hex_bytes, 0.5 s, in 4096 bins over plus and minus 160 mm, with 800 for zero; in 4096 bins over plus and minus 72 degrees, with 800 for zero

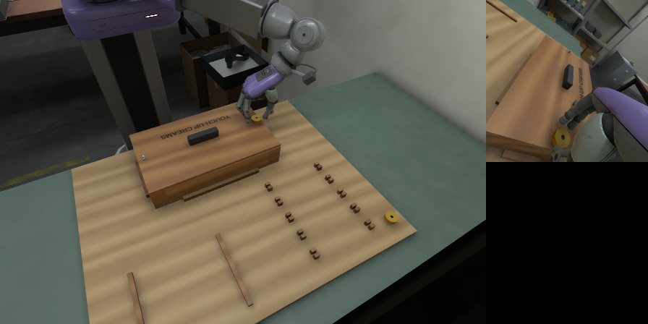R 36 482 586, 0 100 0, -99 0 -16, 32, tips 14 24 122, 24 71 123, 7 72 123, -9 30 74, -17 31 64. Base. Camera 1384, 0 75 66, 100 0 0

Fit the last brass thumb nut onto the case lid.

BC68996C78077FC6339BC8067DD7FE80281C8008018258008028058207FC818835800800800
